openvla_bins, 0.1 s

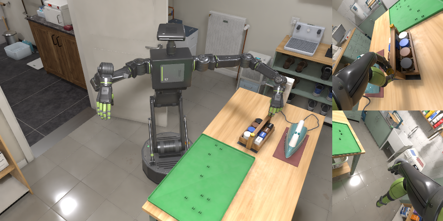R -300 0 1412, -1 77 64, -4 64 -77, 96, tips 15 -12 123, 21 106 124, 4 106 125, -13 107 122, -28 104 102. L 693 17 1744, -1 78 62, 27 -60 75, 15, tips 21 -32 124, 24 -64 126, 6 -60 125, -10 -40 62, -21 -39 57. Base. Camera 1256, 0 -77 -64

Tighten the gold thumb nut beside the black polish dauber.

128 128 128 128 128 128 255 128 128 128 128 128 128 128 128 128 128 128 128 128 128 128 128 128 127 126 148 144 1 127 129 129 128 128 128 128 127 129 128 128 128 128 127 128 128 128 128
